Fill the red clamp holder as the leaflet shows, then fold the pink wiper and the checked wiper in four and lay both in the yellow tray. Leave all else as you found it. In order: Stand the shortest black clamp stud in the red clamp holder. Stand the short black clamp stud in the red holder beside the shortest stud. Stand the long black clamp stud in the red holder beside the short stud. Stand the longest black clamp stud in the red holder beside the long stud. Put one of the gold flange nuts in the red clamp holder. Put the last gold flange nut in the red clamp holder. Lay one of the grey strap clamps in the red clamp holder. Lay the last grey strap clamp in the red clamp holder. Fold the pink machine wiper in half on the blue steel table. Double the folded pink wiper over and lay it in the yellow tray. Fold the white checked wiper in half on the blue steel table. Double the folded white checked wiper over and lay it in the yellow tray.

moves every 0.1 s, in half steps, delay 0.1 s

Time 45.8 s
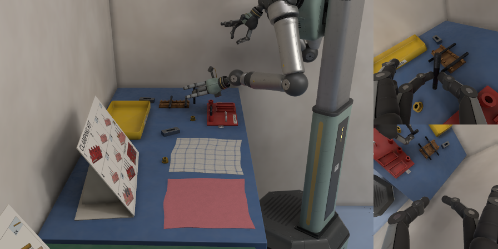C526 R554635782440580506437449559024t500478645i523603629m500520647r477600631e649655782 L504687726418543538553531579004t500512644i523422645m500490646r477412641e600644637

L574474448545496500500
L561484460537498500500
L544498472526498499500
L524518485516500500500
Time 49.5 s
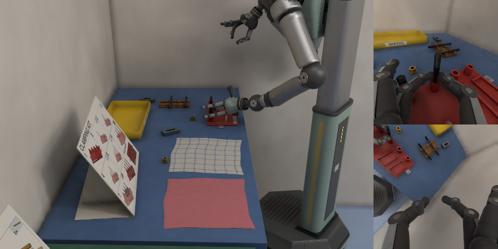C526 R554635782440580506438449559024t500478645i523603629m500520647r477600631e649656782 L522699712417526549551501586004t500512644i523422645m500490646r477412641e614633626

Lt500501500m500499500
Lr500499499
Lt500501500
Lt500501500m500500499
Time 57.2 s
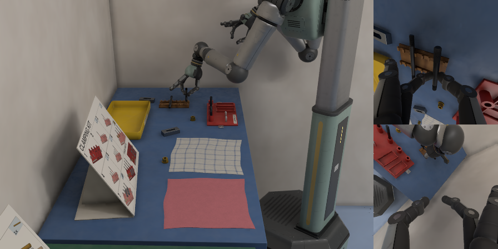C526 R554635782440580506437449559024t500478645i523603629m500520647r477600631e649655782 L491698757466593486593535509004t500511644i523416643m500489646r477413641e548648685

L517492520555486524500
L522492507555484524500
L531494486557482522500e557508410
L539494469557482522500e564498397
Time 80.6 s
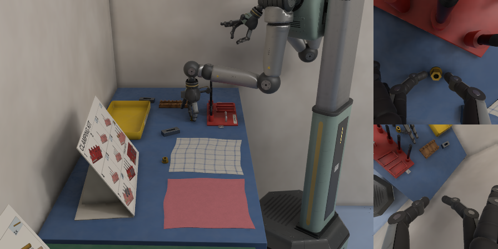C526 R554635782440580506438449559024t500478645i523603629m500520647r477600631e649655782 L498709705500600499533499406031t500525645i523398629m500476646r477400632e582657676

Lt500495500m500505500r500497497
Lt500495500m500505500
Lt500495500m500505500
Lt500495500m500505500
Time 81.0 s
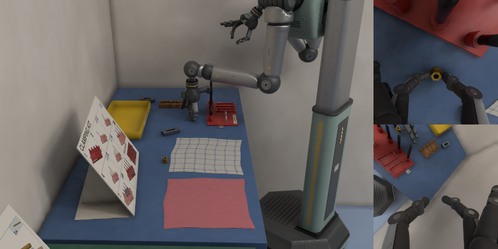C526 R554635782440580506437449559024t500478645i523603629m500520647r477600631e649655782 L498709705500600499533499406019t500520645i523398629m500482647r477401632e582657676

Lt500495500m500505500
Lt500497499i500500501m500505498
Lt500492496i500502502m500514494r500499499
Lt500486493i500506505m500522489r500502502
Lt500485493i500506505m500523489r500505504
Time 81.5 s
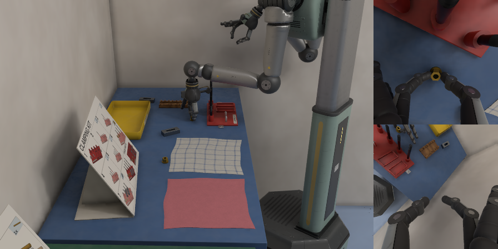C526 R554635782440580506437449559024t500478645i523603629m500520647r477600631e649655782 L498709705500600499533499406014t500517645i523398630m500485646r477402633e582657676

Lt500485494i500506505m500523489r500506505
Li500506505r500506504
Li500507505r500505503
Li500507505r500503502
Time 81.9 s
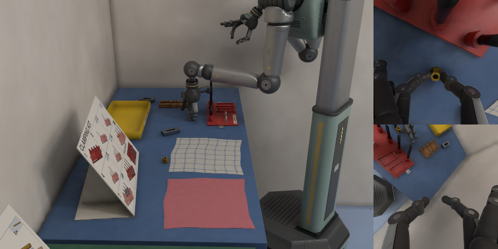C526 R554635782440580506437449559024t500478645i523603629m500520647r477600631e649655782 L498709705500600499533499406013t500516644i523406636m500485646r477410639e582657676

Li500507504
L503492500i500507504
L503466497i500507504
L506438495501502502500i500507504e489498475
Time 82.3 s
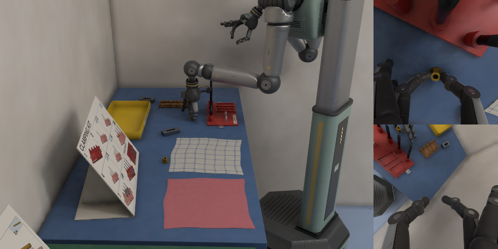C526 R554635782440580506437449559024t500478645i523603629m500520647r477600631e649655782 L498708705500600499533499406013t500516644i523414641m500485646r477414642e582657676

L520420483502506506500
L536414471504512510500
L551418464503518513500
L560426466503522513500
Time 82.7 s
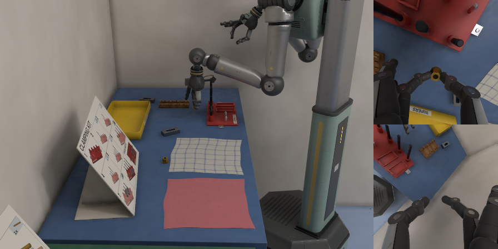C526 R554635782440580506437449559024t500478645i523603629m500520647r477600631e649656782 L503690700494600502526503404013t500516644i523420644m500485646r477413642e584656668

L568438475504524510500
L570456486501526507500
L570478495498528501500e559484473
L570496498497530497500e554484477
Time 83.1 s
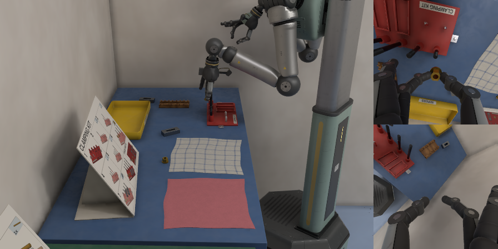C526 R554635782440580506438449559024t500478645i523603629m500520647r477600631e649656782 L517679696487599505507506400013t500516644i523420645m500485646r477413642e599654662

L567516497495530491500
L565532499492532488500
L557544501492532488500
L550550499494528487500
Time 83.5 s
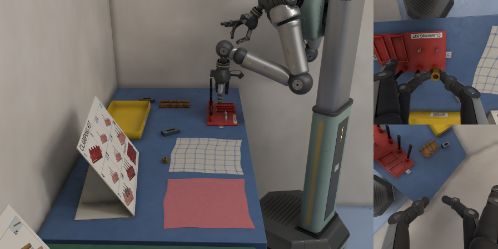C526 R554635782440580506438449559024t500478645i523603629m500520647r477600631e649656782 L531684695494600503483502401013t500516644i523420645m500485646r477413641e611651657

L534552499496516490500
L517548501499506496500
L507530499
hold
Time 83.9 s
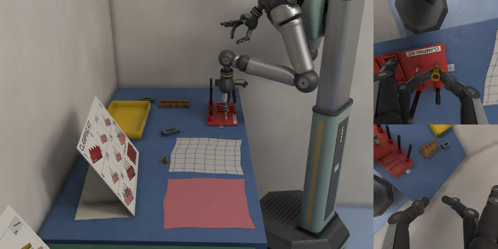C526 R554635782440580506438449559024t500478645i523603629m500520647r477600631e649656782 L537695695501600500473500404013t500516644i523420645m500485646r477413641e617649657

hold
L503498500
hold
L502502499
L500506497
L499508498
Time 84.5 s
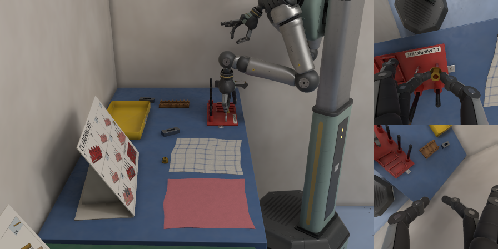C526 R554635782440580506437449559024t500478645i523603629m500520647r477600631e649656782 L537695695501600500473501404013t500516644i523420645m500485646r477413641e617649658

L500508500502500499500
L502508499
L500508497
L500508497
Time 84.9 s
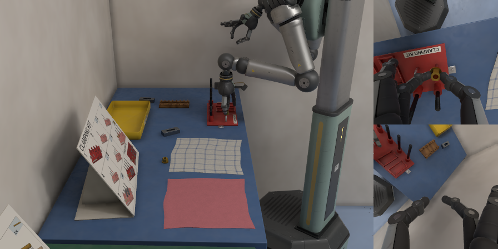C526 R554635782440580506437449559024t500478645i523603629m500520647r477600631e649656782 L537698695501600501473501404013t500516644i523420645m500485646r477413641e618649660

L500508497502500499500
L502506499
L503506500
L502506499
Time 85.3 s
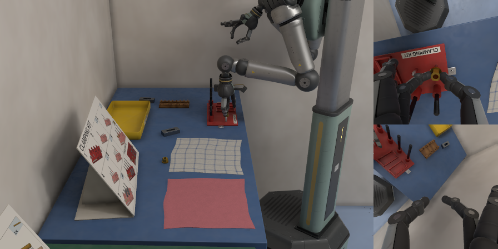C526 R554635782440580506438449559024t500478645i523603629m500520647r477600631e649656782 L537700695502600502473502404013t500516644i523420645m500485646r477413641e618649662

L502506499
L500508500
L501510502
L503510500
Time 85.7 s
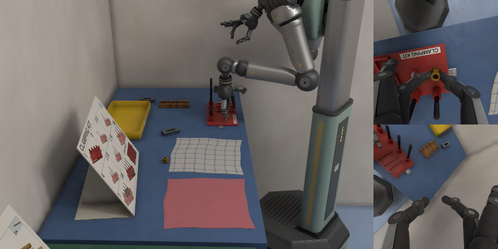C526 R554635782440580506438449559024t500478645i523603629m500520647r477600631e649656782 L536701695502600502473502404013t500516644i523420645m500485646r477413641e619649663

L502510499
L502510499
L500510500
L500508500
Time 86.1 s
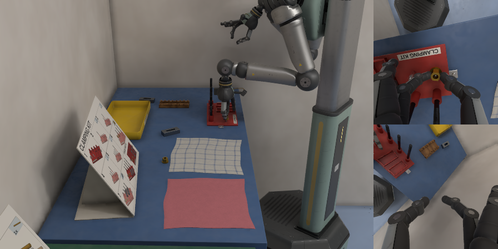C526 R554635782440580506437449559024t500478645i523603629m500520647r477600631e649656782 L537704695502600502473502404013t500516644i523420645m500485646r477413641e619649664

L502498499
hold
hold
hold
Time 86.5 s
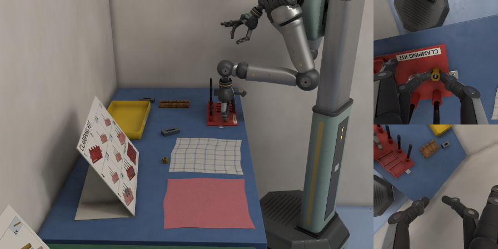C526 R554635782440580506438449559024t500478645i523603629m500520647r477600631e649656782 L537705695502600502473502404013t500516644i523420645m500485646r477413641e620649664

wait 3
L501500502
L501504502
L500508500
L500508500
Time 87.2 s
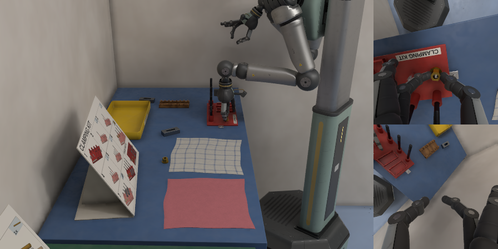C526 R554635782440580506438449559024t500478645i523603629m500520647r477600631e649656782 L537705695502600502473502404013t500516644i523420645m500485646r477413641e620649664

L501508502
L501510502
hold
L500502500
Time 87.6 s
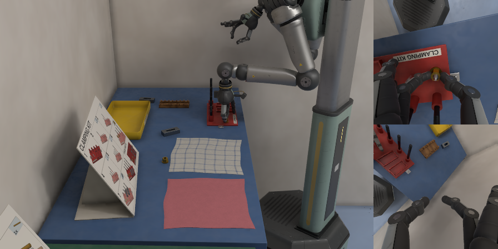C526 R554635782440580506438449559024t500478645i523603629m500520647r477600631e649656782 L537707695502600502473502404013t500516644i523420645m500485646r477413641e620649665

L502500499
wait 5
L500500500t500491497m500515494r500499499
L500498500t500499499m500503499r500499500
Lt500501500m500499500
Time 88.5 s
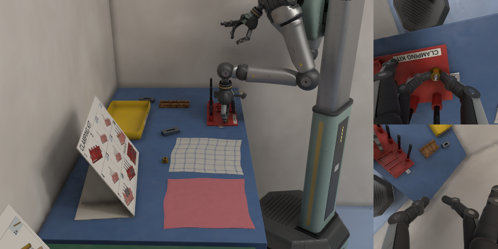C526 R554635782440580506438449559024t500478645i523603629m500520647r477600631e649656782 L537707695502600502473502404013t500516644i523420645m500485646r477413641e620649666

Lr500499499
Lt500501500
Lm500499500r500501501
Lt500504500m500496500r500502502
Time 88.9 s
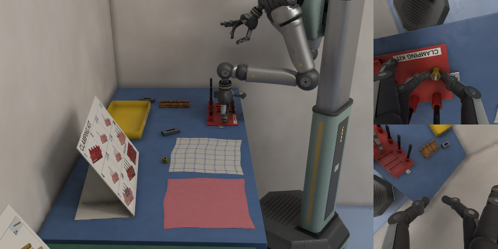C526 R554635782440580506437449559024t500478645i523603629m500520647r477600631e649656782 L536707695502600502473502404017t500518644i523420645m500483646r477413641e620649666

Lt500507500i500490494m500494500r500493495
Li500484490r500488492
Lt500504500i500483489
Li500487491r500492493
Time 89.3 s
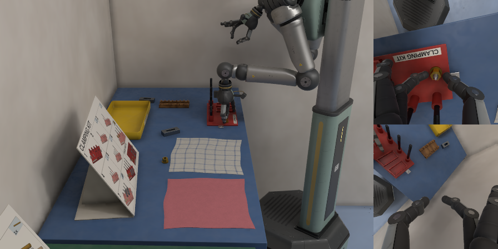C526 R554635782440580506438449559024t500478645i523603629m500520647r477600631e649656782 L536707695502600502473502404028t500524645i523409638m500478646r477406636e620649666

Li500492493r500495496
Li500495496
Li500498498
L503498500i500496496r500496496
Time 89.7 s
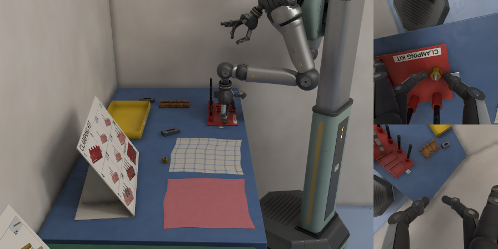C526 R554635782440580506438449559024t500478645i523603629m500520647r477600631e649656782 L536707695502600502473502404030t500525645i523400632m500477647r477401632e620649666

Li500497497
L502488499
L500468497i500496496
L496456493498502501500t500502500m500498500r500498498
L493462480496504501500
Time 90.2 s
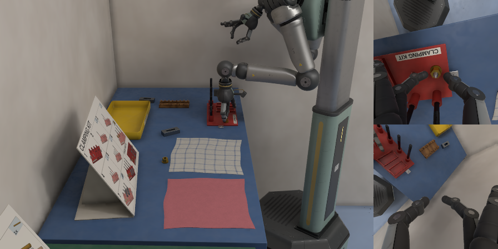C526 R554635782440580506438449559024t500478645i523603629m500520647r477600631e649656782 L536704695502600502473502404030t500525645i523400631m500477647r477401633e619649664

L486474462493506501500m500499500
L477486440487510501500r500497498
L467496423483512502500r500495495
L461502412483514502500r500496496
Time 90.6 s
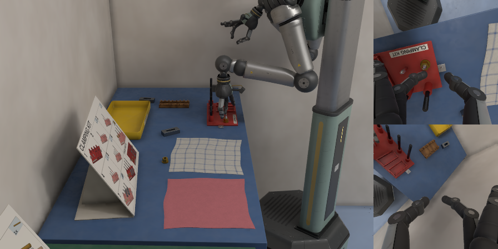C526 R554635782440580506438449559024t500478645i523603629m500520647r477600631e649656782 L533698686501600496468496405033t500526645i523400631m500475647r477402634e616649659

L455504409482514500500r500497497
L449502412482512500500
L442502418484508500500
L433502423487506501500e443506483
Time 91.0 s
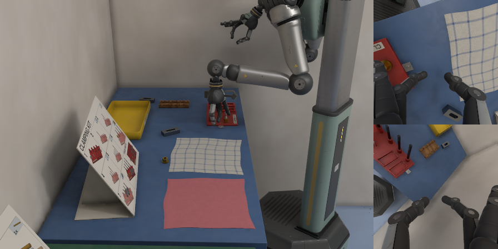C526 R554635782440580506438449559024t500478645i523603629m500520647r477600631e649656782 L523699667500598482459484410033t500526645i523400631m500475647r477398630e609650654

L427502431489504502500
L419500435491500502500
L419498438494498502500
L422496435496498501500
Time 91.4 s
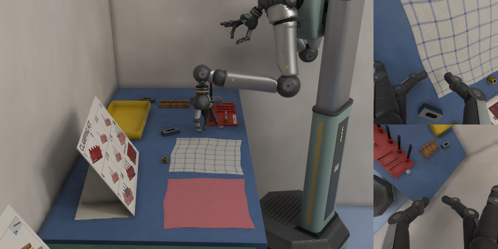C526 R554635782440580506437449559024t500478645i523603629m500520647r477600631e649655782 L506700651499597475457477413033t500526645i523400631m500475647r477398629e595652652

L424496431499500498500
L431496427503502497500
L436498421506504498500
L443498414507506496500
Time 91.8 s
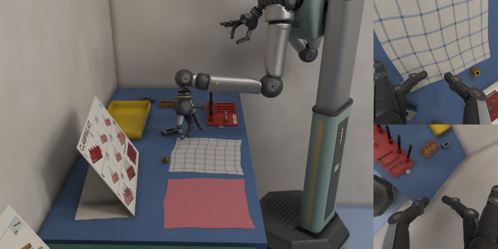C526 R554635782440580506437449559024t500478645i523603629m500520647r477600631e649655782 L489699636501597474457477413033t500526645i523400631m500475647r477398629e578653655

L449496409513508497500
L454488408520510498500
L457482415524512500500
L465480432525512505500
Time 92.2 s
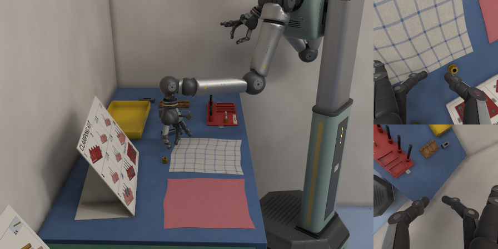C526 R554635782440580506437449559024t500478645i523603629m500520647r477600631e649655782 L477699616503599485451488414033t500526645i523400631m500475647r477398629e560649657

L476482454521510506500
L493488480511506504500
L502494496
hold
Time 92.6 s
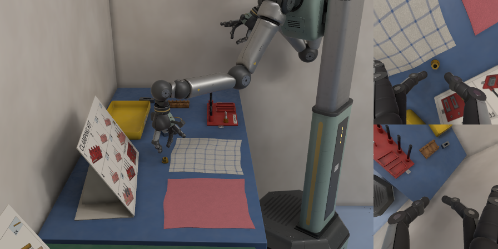C526 R554635782440580506437449559024t500478645i523603629m500520647r477600631e650655782 L471696606500600501445501417033t500526645i523400631m500475647r477398629e547643655

hold
L503516500
L501534502
L503540503
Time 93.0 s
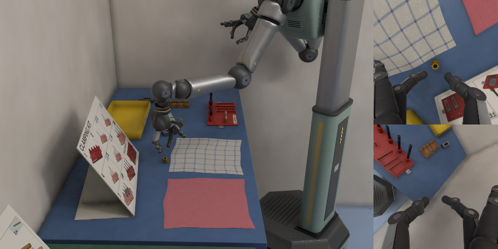C526 R554635782440580506438449559024t500478645i523603629m500520647r477600631e650655782 L471698606500600500445500417033t500526645i523400631m500475647r477398629e547643655

L504536502497498500500
L504534502
L503528500
L502516499
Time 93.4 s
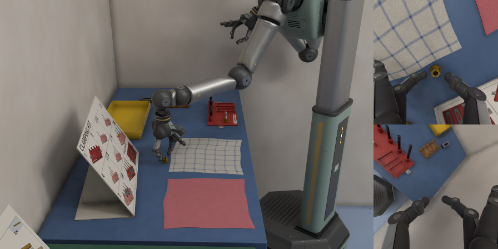C526 R554635782440580506437449559024t500478645i523603629m500520647r477600631e649655782 L471707607500600499445499416033t500526645i523400631m500475647r477398629e548643655

L503506500
hold
hold
Lt500499500i500498498m500502500
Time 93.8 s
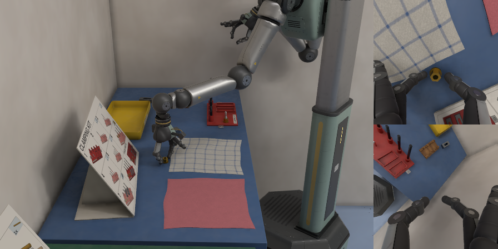C526 R554635782440580506437449559024t500478645i523603629m500520647r477600631e650655782 L471709607500600499445499416033t500526645i523400631m500475647r477398629e548643655

Lt500496500m500505500
hold
Lt500496500i500497497m500505500
Lt500496500m500505500
Lt500496500m500505500
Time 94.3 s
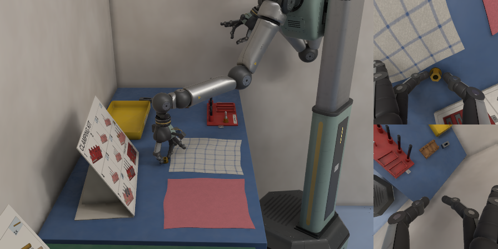C526 R554635782440580506437449559024t500478645i523603629m500520647r477600631e649655782 L471709607500600499445499416025t500523645i523401632m500480647r477398629e548643655

Lt500496500m500505500
Lt500496500m500505500
Lt500496500m500505500
Lt500498499m500505498
Lt500492497i500499499m500514494r500504503
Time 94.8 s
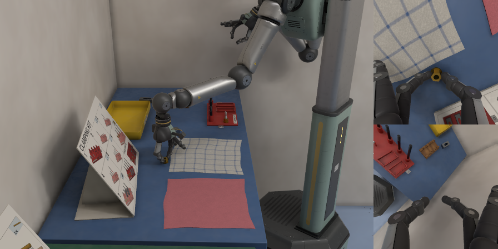C526 R554635782440580506438449559024t500478645i523603629m500520647r477600631e649655782 L471709607500600499445499416016t500519645i523401632m500485647r477398629e548643655

Lt500486494i500502502m500522489r500506505
Lt500485494i500505504m500523489r500506505
Lt500484494i500506505m500523489r500506505
Lt500485494i500506504r500506505
Li500505503r500507505
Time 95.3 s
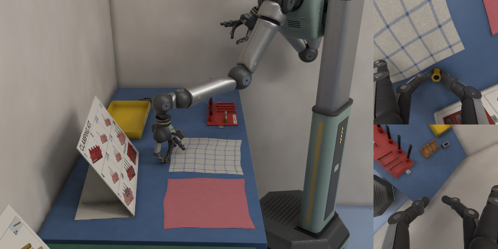C526 R554635782440580506437449559024t500478645i523603629m500520647r477600631e649655782 L471709607500600499445499416013t500518644i523405636m500487646r477404635e548643655

Li500503502r500507504
L501494502r500507504
L501474502r500507504
L503454503r500507504
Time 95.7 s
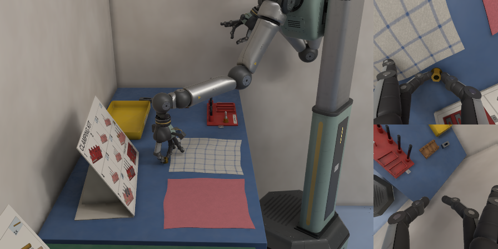C526 R554635782440580506437449559024t500478645i523603629m500520647r477600631e649655782 L471709607500600499445499416013t500518644i523414642m500487646r477413640e548643655

L510456515496502498500r500507504
L519470531490504498500
L530488556486506496500
L539500575485506498500
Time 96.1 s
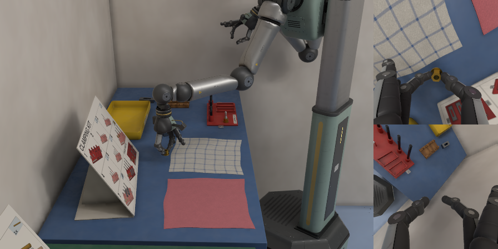C526 R554635782440580506437449559024t500478645i523603629m500520647r477600631e650655782 L473701610501600495444497417013t500518644i523414642m500487646r477420644e552646657

L542506588486508499500
L546504592486508499500
L553500594489510499500
L556496592490512501500
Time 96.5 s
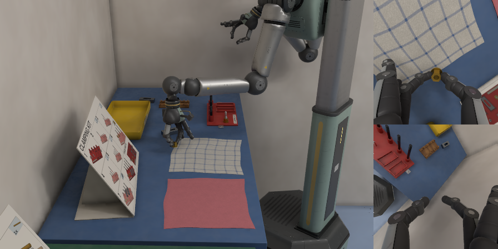C526 R554635782440580506437449559024t500478645i523603629m500520647r477600631e649655782 L481702628502599483439488421013t500518644i523413642m500487646r477421645e568652661

L559492586492512499500
L564488582494512500500
L565484581496512501500
L568484578497512500500
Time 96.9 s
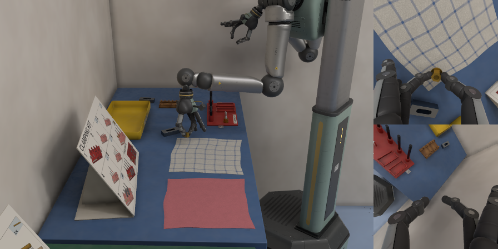C526 R554635782440580506437449559024t500478645i523603629m500520647r477600631e649655782 L494700647499597476433482428013t500518644i523413642m500487646r477421645e584655661

L570480577502512499500
L570476574504512499500
L569476575506512500500
L567476577507514499500
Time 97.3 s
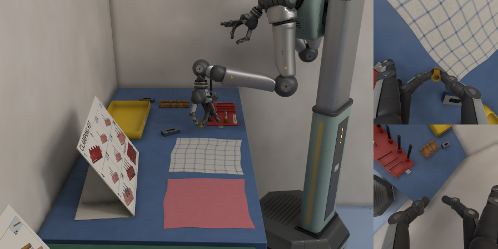C526 R554635782440580506437449559024t500478645i523603629m500520647r477600631e649655782 L509696665497597476426482435013t500518644i523413641m500487646r477421645e598654660

L564480579510514496500
L562484584513512497500
L558484585514512495500
L555486584516514494500
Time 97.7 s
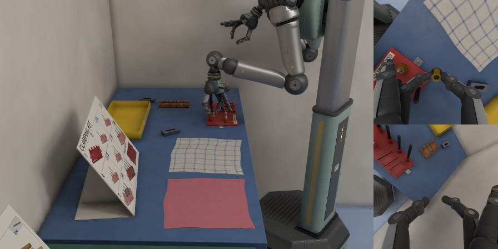C526 R554635782440580506437449559024t500478645i523603629m500520647r477600631e649655782 L523692683496599483420487442013t500518644i523413641m500487646r477421645e608652663

L550488584517514495500
L546490580517512495500
L539496566514510495500
L531506547510506496500
